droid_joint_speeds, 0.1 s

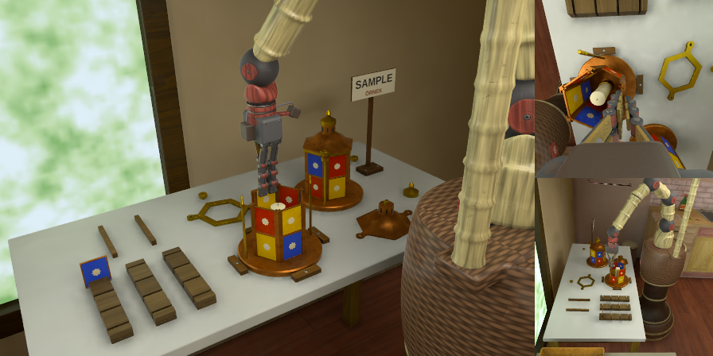R joints -28 10 39 96 0 35 -61, 488 240 930, 1 0 -100, 100 -2 1, 3. Torso joints 257. Base. Camera -402 743 1444, 78 -45 -43, -52 -86 -5

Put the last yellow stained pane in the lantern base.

[0.00, 0.00, 0.00, 0.00, 0.00, 0.00, 0.00, 0.87, 0.000, 0.000, 0.000, 0.00]
